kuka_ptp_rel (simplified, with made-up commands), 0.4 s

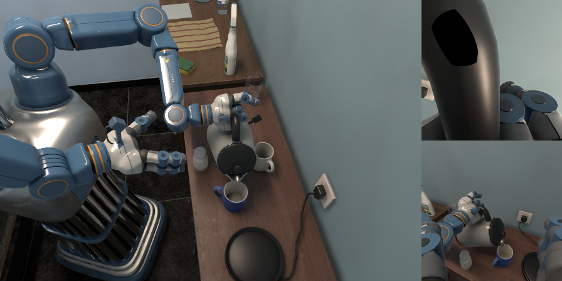R joints -9 22 -6 139 -46 -50 92, 473 -14 412, 68 69 -23, 71 -70 0, 115, tips 0 -72 116, 15 70 117, -15 70 117. L joints 45 81 52 107 163 87 -42, 641 230 289, 93 37 5, -21 40 89, 0, tips 0 20 119, 16 10 59, -15 9 58. Torso joints 320. Camera 660 -314 899, -14 55 -82, 97 25 0

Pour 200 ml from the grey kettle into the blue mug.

L: PTP_REL {A1 0.07, A2 -0.20, A3 0.10, A4 0.48, A5 0.15, A6 0.27, A7 -0.13}
L: GRIP(12.5)
